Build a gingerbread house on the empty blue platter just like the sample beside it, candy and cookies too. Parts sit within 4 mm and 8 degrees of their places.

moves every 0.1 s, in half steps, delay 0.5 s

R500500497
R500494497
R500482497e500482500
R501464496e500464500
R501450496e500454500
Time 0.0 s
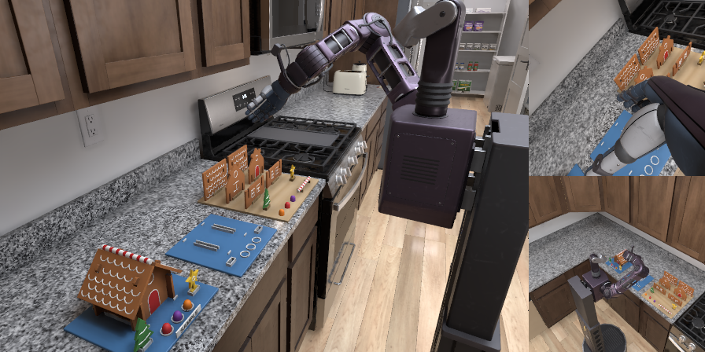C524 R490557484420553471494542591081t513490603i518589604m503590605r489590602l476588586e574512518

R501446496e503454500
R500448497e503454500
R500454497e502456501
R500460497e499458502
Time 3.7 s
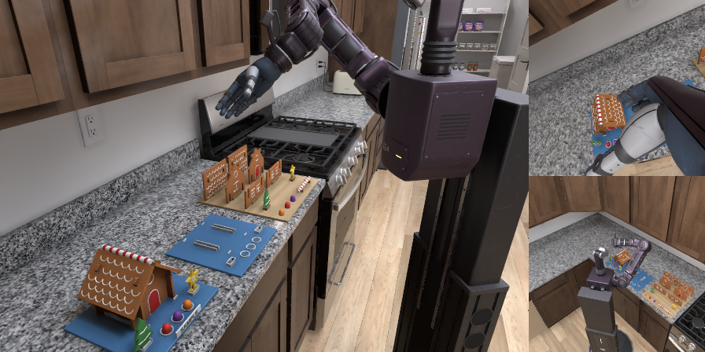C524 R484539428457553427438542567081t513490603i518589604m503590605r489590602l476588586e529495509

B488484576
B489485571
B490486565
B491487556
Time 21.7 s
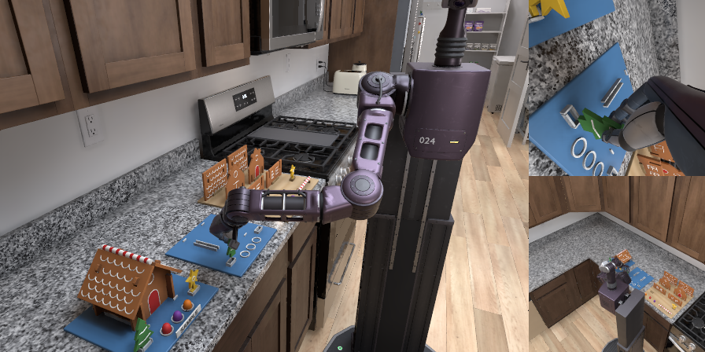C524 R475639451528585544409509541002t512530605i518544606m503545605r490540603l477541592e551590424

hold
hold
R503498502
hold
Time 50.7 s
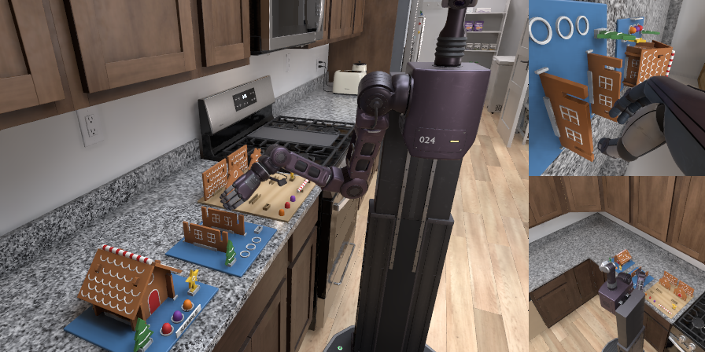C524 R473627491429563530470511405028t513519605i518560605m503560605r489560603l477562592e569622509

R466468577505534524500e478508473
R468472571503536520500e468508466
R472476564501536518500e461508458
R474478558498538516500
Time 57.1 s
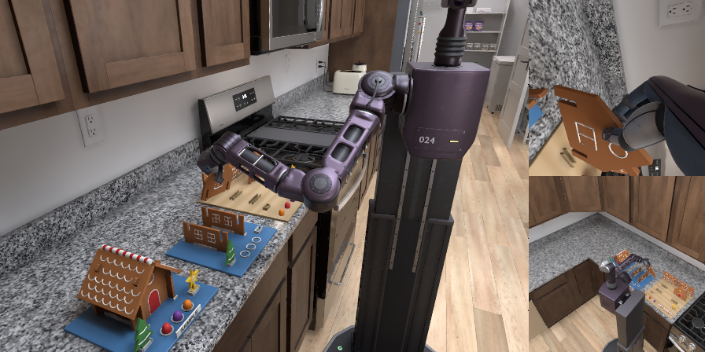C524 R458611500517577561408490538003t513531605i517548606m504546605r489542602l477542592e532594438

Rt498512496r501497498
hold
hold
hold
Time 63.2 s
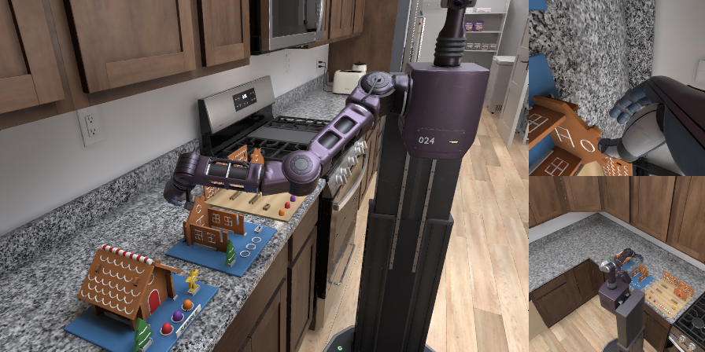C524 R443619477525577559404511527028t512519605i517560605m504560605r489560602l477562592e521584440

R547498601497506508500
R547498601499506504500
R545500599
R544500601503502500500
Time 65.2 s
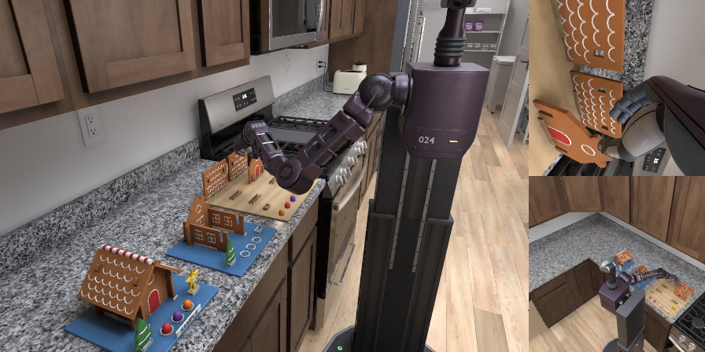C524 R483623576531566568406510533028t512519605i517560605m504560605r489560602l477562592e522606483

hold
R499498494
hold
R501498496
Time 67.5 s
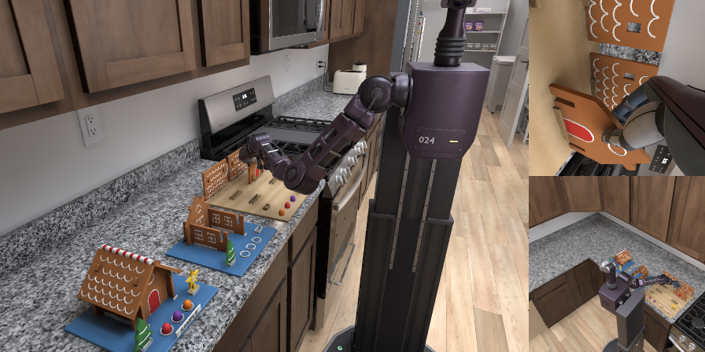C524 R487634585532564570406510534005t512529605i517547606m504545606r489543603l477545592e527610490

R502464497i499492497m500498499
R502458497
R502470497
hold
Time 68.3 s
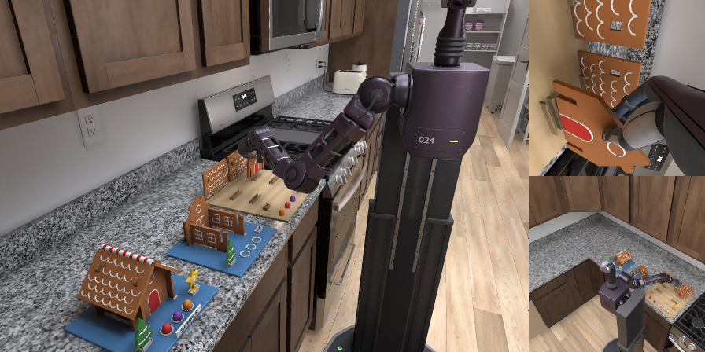C524 R487627584532564569406510534002t513531605i518547606m503545605r489542603l476542591e527610491

R498462446507508510500
R493452414508512516500t499514495i499491497
R490458397509512517500
R490468394509512514500
R489474392508510513500
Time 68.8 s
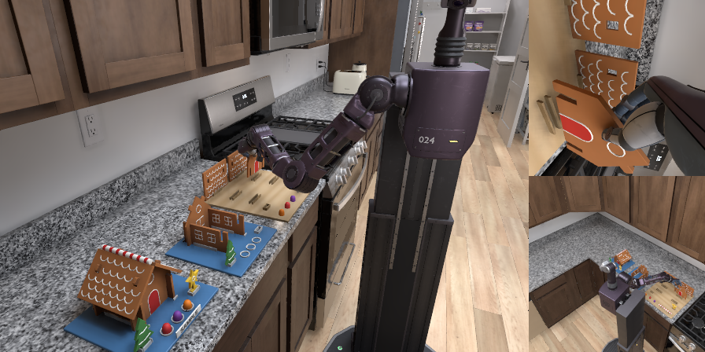C524 R487627584532564569406510534002t513531605i518547606m503545605r489542603l476542591e526610491

R488478393507508510500
R488482390506506509500
R487484392505506506500
R487486392
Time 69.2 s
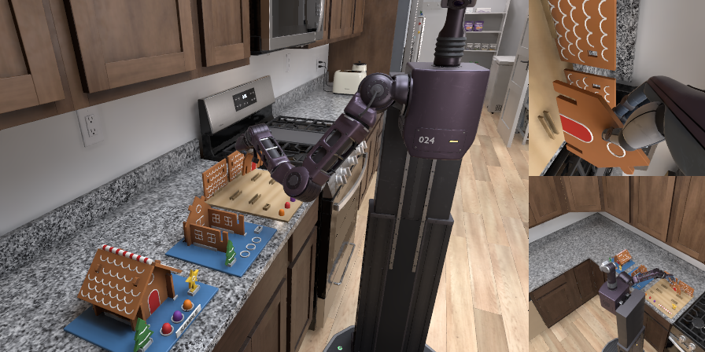C524 R485618567531564571409498541002t513531605i518547606m503545605r489542603l476542591e526609476

R487488392502502501500
R487490392502500501500
R487492392501498498500
R485492391498496496500
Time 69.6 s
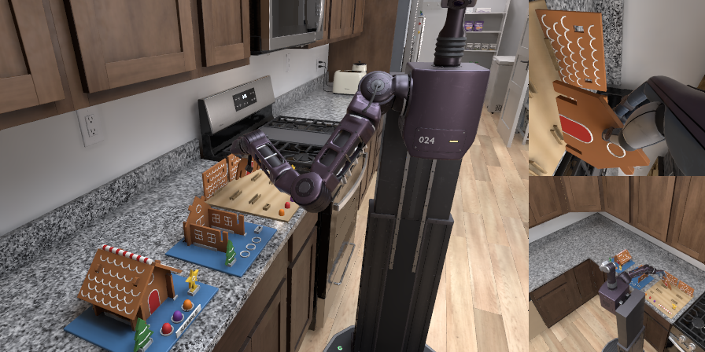C524 R482614545530563572412489546002t513531605i518547606m503545605r489542603l476542591e529605456

R484494392498494493500
R484498392496492492500
R484500392496490489500
R484500395494490488500
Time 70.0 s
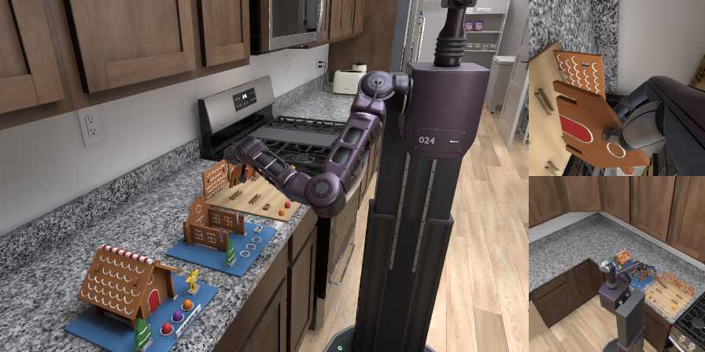C524 R479612523529562573412487546002t513531605i518547606m503545605r489542603l476542591e536599440

R484502392494488485500e510466470
R483506394492484484500t498514495e506464472
R484510402492484481500
R487516418492484481500
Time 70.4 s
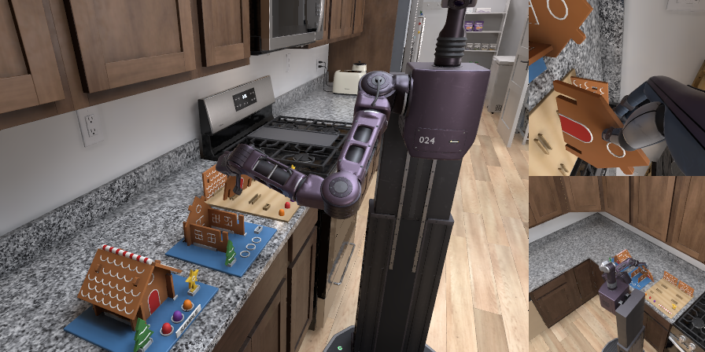C524 R475611500529562573410493542002t513531605i518547606m503545605r489542603l476542591e542594431

R491516443492488487500
R497508475495492494500
R501500496
hold
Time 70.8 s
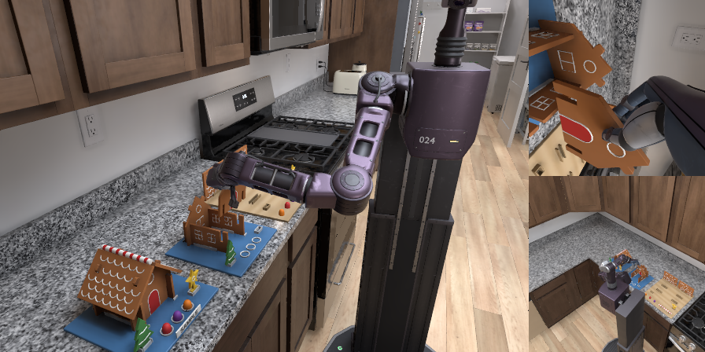C524 R471612478529562573406504533002t513531605i518547606m503545605r489542603l476542591e546588424

hold
hold
hold
R504500505
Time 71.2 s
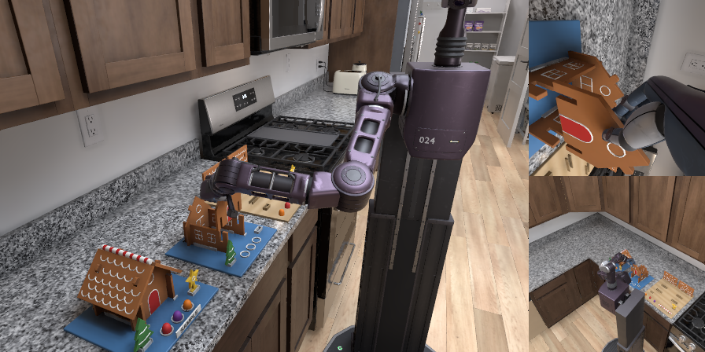C524 R469615468529563573404513526002t513531605i518547606m503545605r489542603l476542591e545585422

hold
hold
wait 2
R503500500499496502500
R503506500
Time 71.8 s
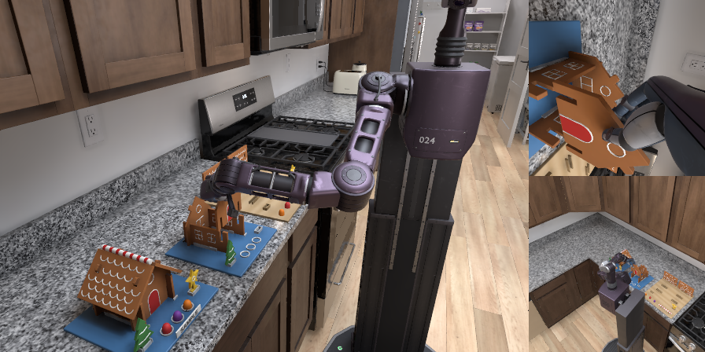C524 R469615468528563572404513526002t513531605i518547606m503545605r489542603l476542591e545585422

R504510501t498513495i499490496r501496498
R503512502
R502510501
R502516501
R503522502
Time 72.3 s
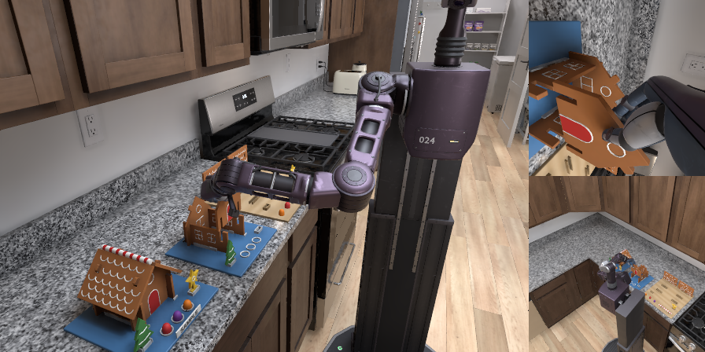C524 R469615469527563573404513524002t513531605i518547606m503545605r489542603l476542591e546585422

R503528502
R503528500
R503524500
R502518501
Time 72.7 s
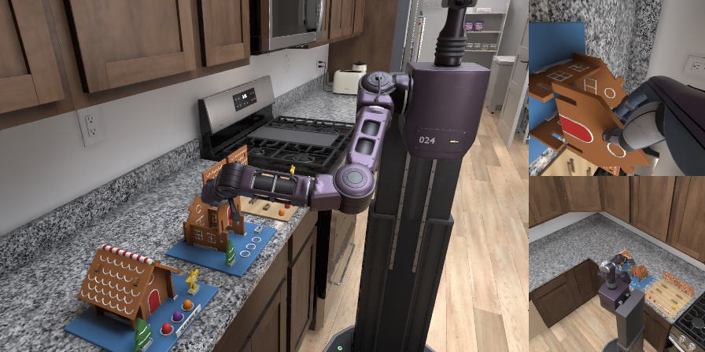C524 R469618469527563573404513524003t512530605i517546606m503545605r489542603l476542591e546586423

R502512501
R503510502
R504514501
R503520500i500492497
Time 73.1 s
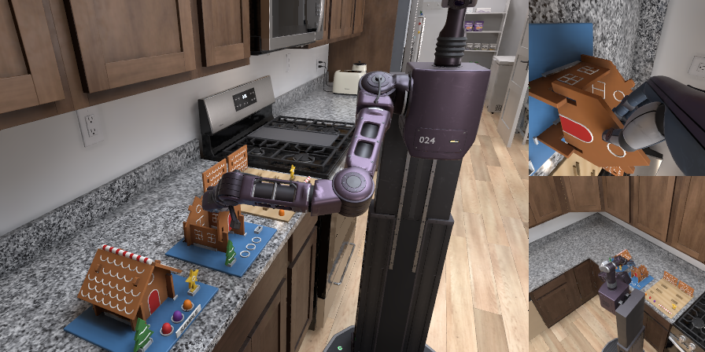C524 R469624469527563573404513524003t512530605i517546606m503545605r489542603l476542591e547589425

R503526500
R502528501
R502528501
R503522502
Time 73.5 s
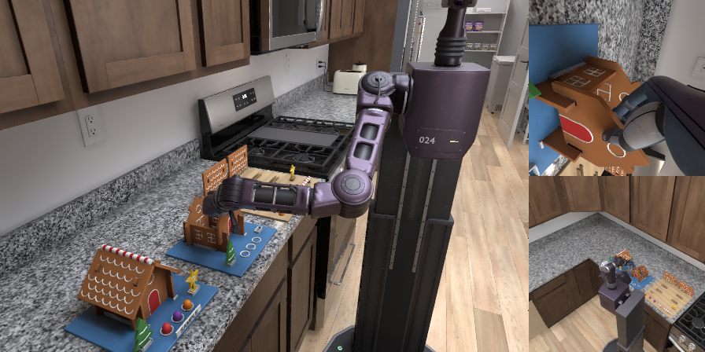C524 R469627469527563573404513524003t512530605i517546606m503545605r489542603l476542591e547591426

R504512501
hold
hold
Rt498510497i499493498r501497498
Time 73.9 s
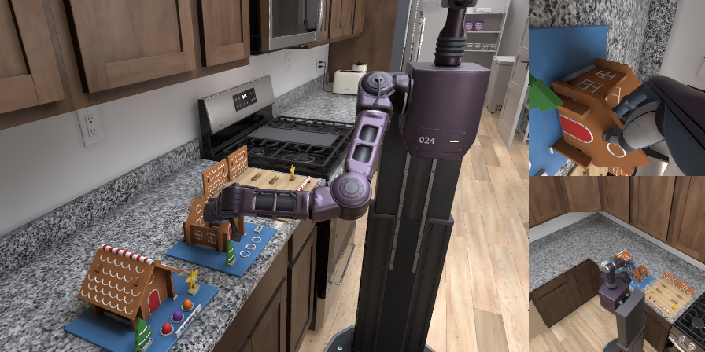C524 R469633469527563573404513524003t512531605i518547606m503545605r489542603l476542591e547593428

Rt499503499i500498499m500499500r500499500
Rt500499500i500501500m500501500r500501500l500501500
R502500501t500497500i500503500m500504500r500503500l500504500
Rt500495500i500505500m500506500r500504499l499504500
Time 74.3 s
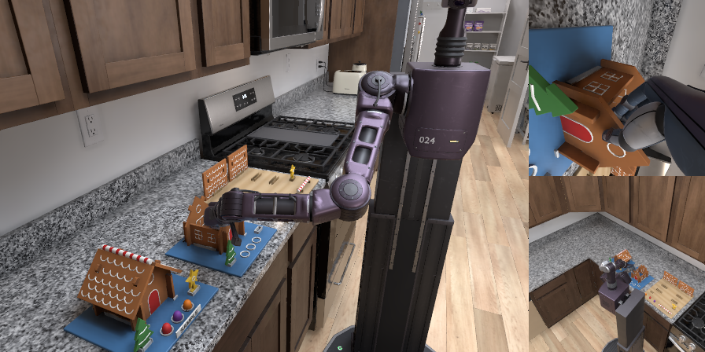C524 R469635469527563573404513524003t512531605i518547606m503545605r489542603l476542591e547595429

Rt500487499i500515499m500513500r500517500l499517500
Rt500491499i500511499l500515501
Rr500511500
Rt500499500i499501500r500504499l501506500
hold
R501496498i500499500r500501500l501502500
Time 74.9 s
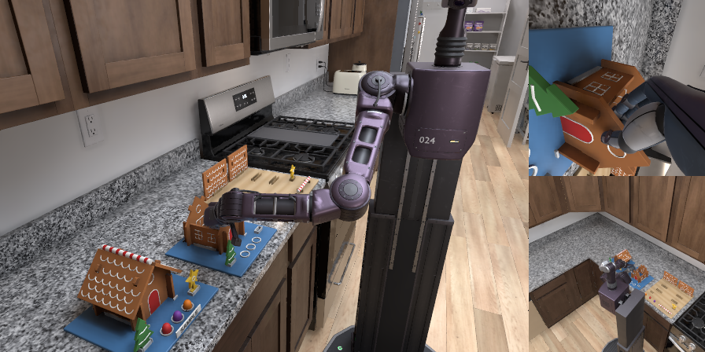C524 R469635469527563573404513524009t512527605i518550606m503548605r490544602l476545591e547595429

R498484489e494486491
R493470477
R487456465
R483442462499502502500
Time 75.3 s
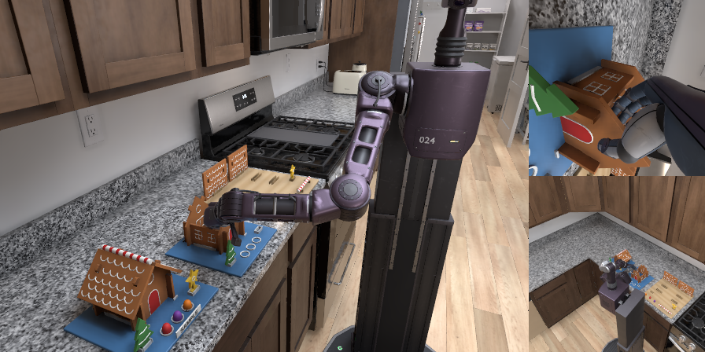C524 R469635469527563573404513524029t513518604i518560605m503559605r489559602l476560592e547595429

R484426488486506502500
R489414522470512503500
R494416554463514502500
R496424572463516502500e447418490
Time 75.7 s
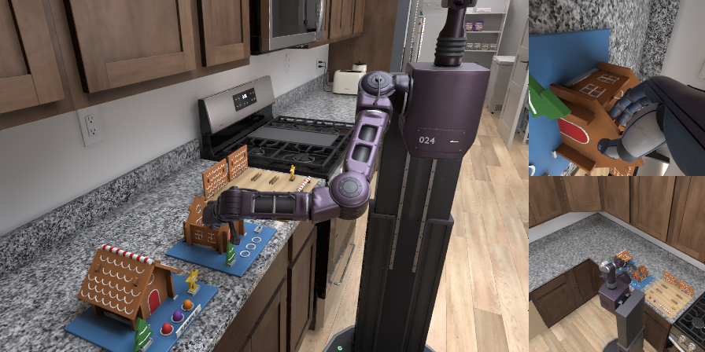C524 R468632466527563573404513524028t513518604i518560605m503559605r489560602l477562592e546592427

R496434585463514502500
R494442594462514504500
R494450604462514507500
R492458610464512508500
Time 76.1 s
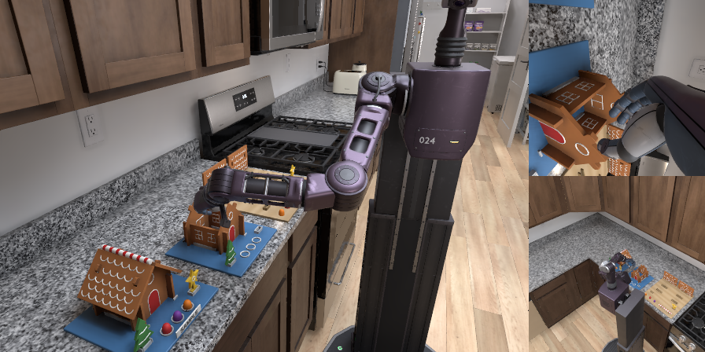C524 R465619463529570565405514527028t513518604i518560605m503559605r489560602l477562592e541583423

R492468617464510511500
R492478620465508513500
R491490621468506516500
R489498620469504517500
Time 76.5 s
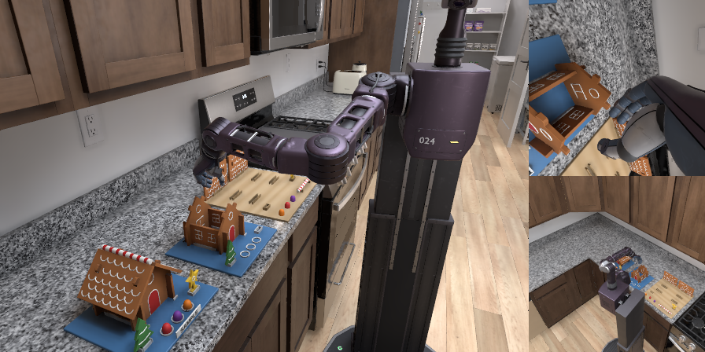C524 R463605479533585540408521532028t513518604i518560605m503559605r489560602l477562592e529566423

R488510619473504519500e439450627
R487520616474502521500e450462635
R490530613475502523500e463486638
R488536612477502527500
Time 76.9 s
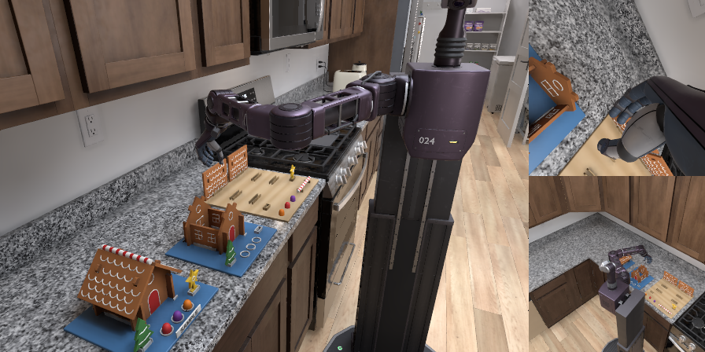C524 R461599501529595514409523533028t513518604i518560605m503559605r489560602l477562592e512553438

R486544608478500529500
R485550602477500530500
R488552589474500531500
R490550573474500531500
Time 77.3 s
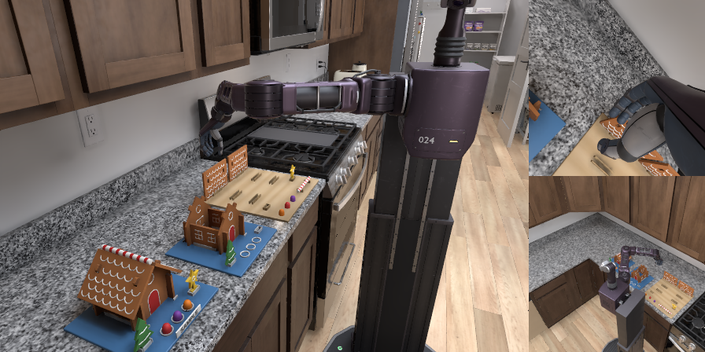C524 R457601525517598493407518531028t513519604i518560605m503559605r489560602l477562592e499544463

R494538548476502525500
R496524525478502519500
R498510506487502510500
hold
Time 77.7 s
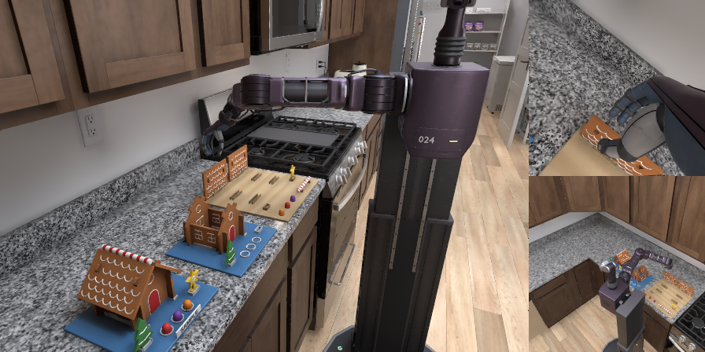C524 R454610547498597476405506529028t513519604i518560605m503559605r489560602l477562592e496547492

hold
R502498497500500500500
hold
hold
